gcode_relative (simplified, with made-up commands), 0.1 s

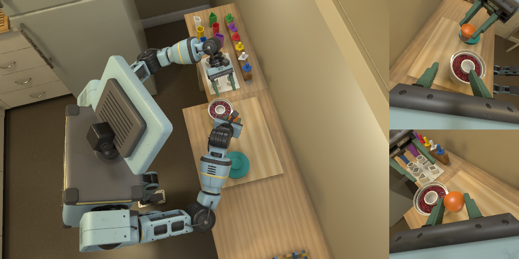R 566 170 169, 38 65 -65, 86 -50 0, 43. L 560 314 167, 16 -74 -65, -98 -22 1, 68. Base. Camera 418 -425 1456, -2 41 -91, 99 -14 -8

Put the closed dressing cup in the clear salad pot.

T1 G91 G1 X-4.7 Y8.6 Z0.3 A0.0 B0.0 C1.0 S33.1
T2 G91 G1 X1.9 Y1.9 Z-0.5 A0.3 B0.0 C-1.6 S68.3
